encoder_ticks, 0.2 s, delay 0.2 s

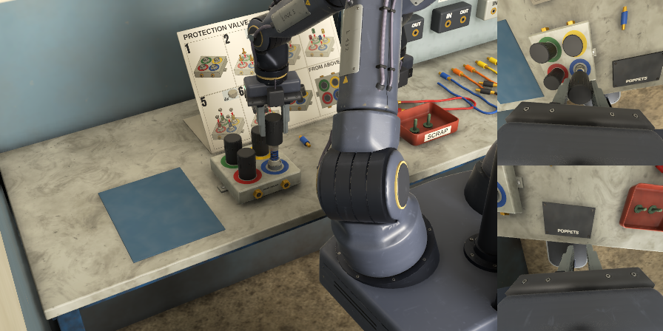R joints -29 30 -15 114 -17 44 21, 398 -117 154, 0 1 -100, 15 -99 -1, 24. L joints -51 56 -57 95 31 54 150, 488 107 142, 0 0 -100, -33 -95 0, 38. Torso joints 527. Base. Camera -525 679 860, 73 -37 -57, -48 -88 -5
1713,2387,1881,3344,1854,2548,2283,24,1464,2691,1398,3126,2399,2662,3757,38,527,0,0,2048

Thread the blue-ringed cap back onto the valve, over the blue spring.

1713,2387,1881,3344,1854,2548,2283,24,1494,2722,1428,3136,2424,2614,3739,28,527,0,0,2048
